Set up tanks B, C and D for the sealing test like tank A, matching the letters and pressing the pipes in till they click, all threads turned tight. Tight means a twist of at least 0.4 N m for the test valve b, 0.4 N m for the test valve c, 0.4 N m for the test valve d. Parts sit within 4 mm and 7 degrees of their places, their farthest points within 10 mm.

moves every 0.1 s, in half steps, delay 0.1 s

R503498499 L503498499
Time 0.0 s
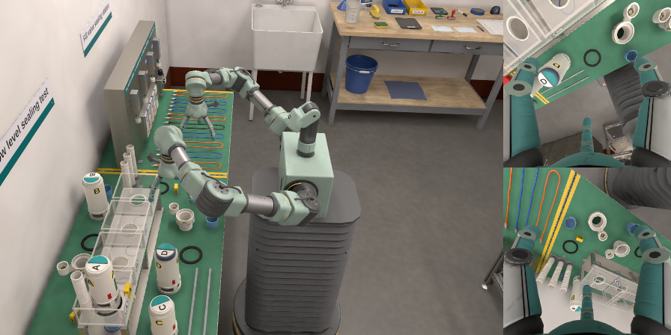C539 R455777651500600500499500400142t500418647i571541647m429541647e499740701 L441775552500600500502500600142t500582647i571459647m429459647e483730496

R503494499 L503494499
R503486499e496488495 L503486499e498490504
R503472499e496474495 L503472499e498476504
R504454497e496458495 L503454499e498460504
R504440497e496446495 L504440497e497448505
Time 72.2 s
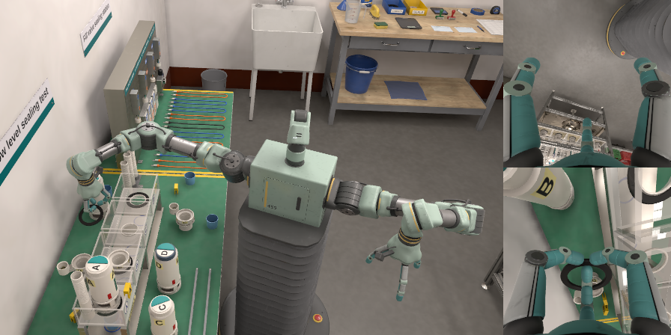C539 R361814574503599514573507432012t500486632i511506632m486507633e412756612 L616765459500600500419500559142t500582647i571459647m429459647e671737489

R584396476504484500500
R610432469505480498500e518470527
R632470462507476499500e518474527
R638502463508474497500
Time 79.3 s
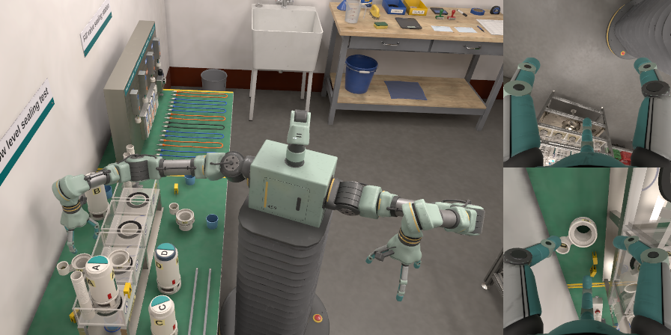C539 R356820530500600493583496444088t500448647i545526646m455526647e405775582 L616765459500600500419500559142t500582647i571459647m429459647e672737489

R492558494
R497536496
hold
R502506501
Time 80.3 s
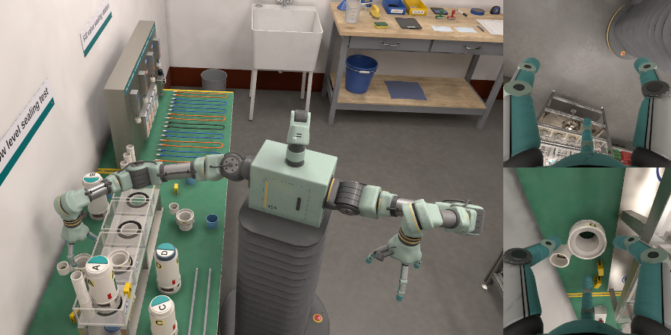C539 R354834528499600491583496444088t500448647i545526646m455526647e406780581 L616765459500600500419500559142t500582647i571459647m429459647e672737489

R502538501
R503556499
R502556501
R502544501
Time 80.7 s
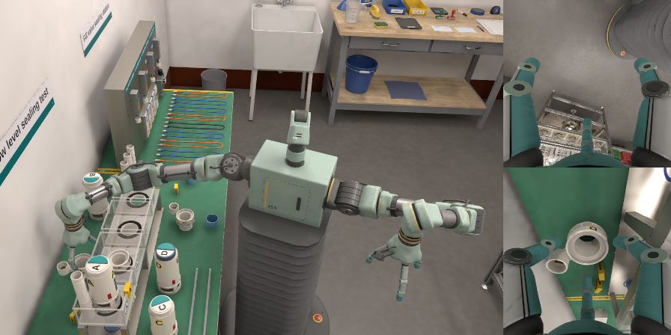C539 R354839528499600491583496444088t500448647i545526646m455526647e407782580 L616765459500600500419500559142t500582647i571459647m429459647e672737489

R501528503
R502514501
hold
hold
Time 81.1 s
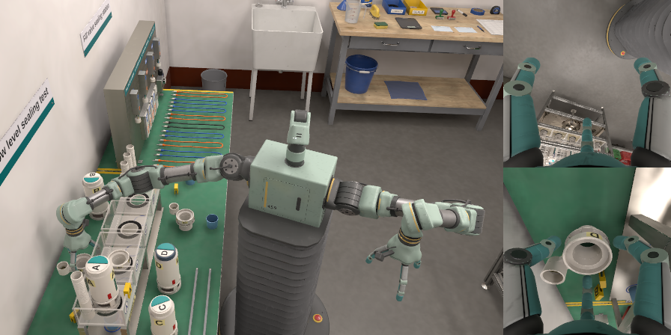C539 R354844528499600491583496444088t500448647i545526646m455526647e407785580 L616765459500600500419500559142t500582647i571459647m429459647e672737489

Rt500504500i496498500m503498500
Rt500511496i490494496m510494496
Rt500513499i483490498m516490498
Rt500502501i498499501m502499501
Rt500508499i491495499m509495499
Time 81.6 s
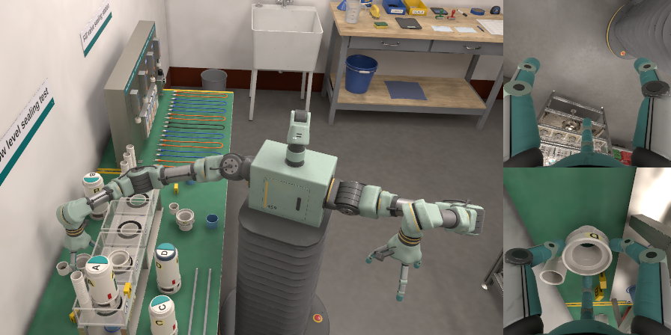C539 R354845527499600491583496444072t500456645i538522644m462522645e407785579 L616765459500600500419500559142t500582647i571459647m429459647e672737489

Rt500520494i477487492m523487492
Rt500534486i460477479m540477479
Rt500543478i451471465m549471465
Rt500540481i453472469m547473469
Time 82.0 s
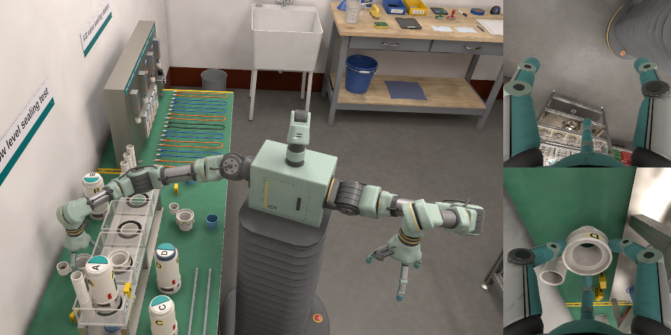C539 R354845527499600491583496444069t500458645i537522645m463521645e407785579 L616765459500600500419500559142t500582647i571459647m429459647e672737489

Rt500537483i456473472m544474473
Rt500534486i458474476m541475477
Rt500532487i460475478m539476479
Rt500531488i462476479m538477480
Rt500530489i463476480m537478481
Ri464477481m536479482
R502494501t500529490i464478482m535479483
R502484501i465478482
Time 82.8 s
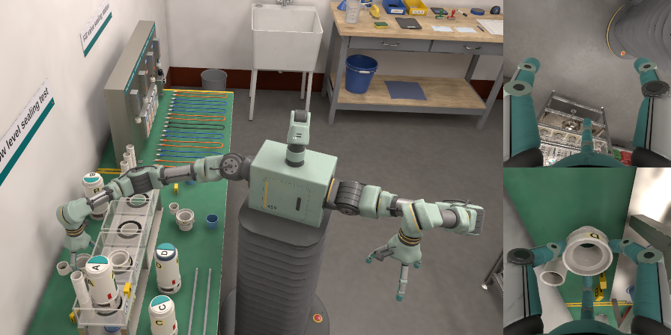C539 R354845527499600491583496444068t500459645i537522645m464522645e407785579 L616765459500600500419500559142t500582647i571459647m429459647e672737490

R504468502
R506436505
R510406507
R516380513
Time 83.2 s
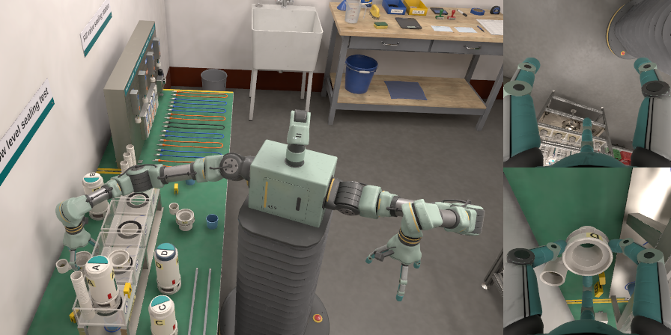C539 R354840528499600491583496444068t500459645i537522645m464522645e407784580 L616765459500600500419500559142t500582647i571459647m429459647e672737490

R520366517
R526360520
R529358522t500528490i465478483m534480484
R531358523
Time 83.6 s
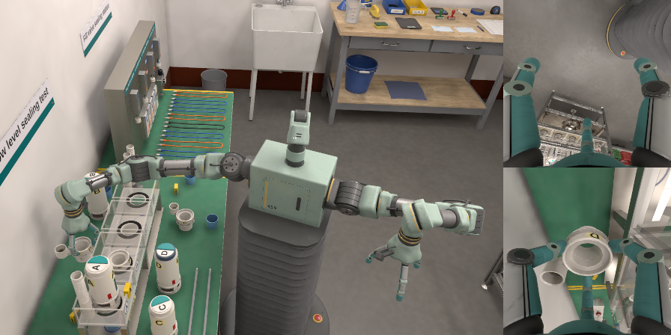C539 R357820530499600491583496444068t500459645i537522645m464522645e406775584 L616765459500600500419500559142t500582647i571459647m429459647e672737490

R532360525
R536362530
R542368535
R561386547
